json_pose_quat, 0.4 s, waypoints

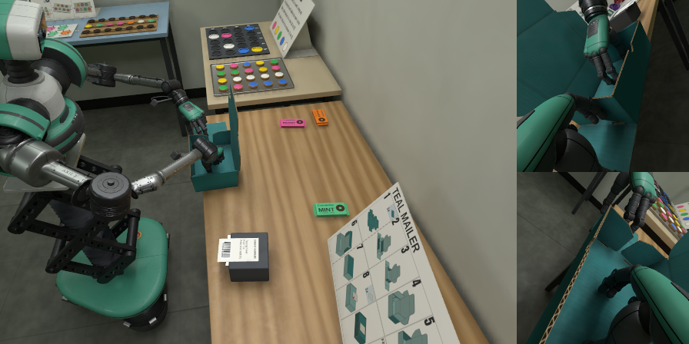R 524 -38 817, 7 0 -100, 7 100 1, 66, tips 15 6 124, 24 86 125, 6 89 125, -10 41 65, -21 40 58. L 478 161 837, 15 -20 -97, -56 79 -25, 74, tips 15 -2 125, 24 -90 125, 6 -93 126, -10 -41 66, -22 -39 59. Base. Camera 573 -975 1706, 10 71 -70, 99 -16 -3
{"right": {"position": [0.524, -0.038, 0.817], "rotation": [0.034, 0.037, 0.999, 0.002], "gripper": 0.066, "thumb": [0.015, 0.006, 0.124], "index": [0.024, 0.086, 0.125], "middle": [0.006, 0.089, 0.125], "ring": [-0.010, 0.041, 0.065], "little": [-0.021, 0.040, 0.058]}, "left": {"position": [0.478, 0.161, 0.837], "rotation": [0.043, -0.302, 0.945, -0.121], "gripper": 0.074, "thumb": [0.015, -0.002, 0.125], "index": [0.024, -0.090, 0.125], "middle": [0.006, -0.093, 0.126], "ring": [-0.010, -0.041, 0.066], "little": [-0.022, -0.039, 0.059]}, "base": [0.000, 0.000, 0.000]}

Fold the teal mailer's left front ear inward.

{"right": {"position": [0.523, -0.040, 0.807], "rotation": [0.033, 0.037, 0.999, -0.009], "gripper": 0.068, "index": [0.024, 0.088, 0.126], "little": [-0.021, 0.040, 0.057]}, "left": {"position": [0.470, 0.121, 0.842], "rotation": [0.017, -0.211, 0.975, -0.063], "gripper": 0.075, "index": [0.024, -0.092, 0.125], "middle": [0.006, -0.092, 0.126], "little": [-0.021, -0.039, 0.059]}}
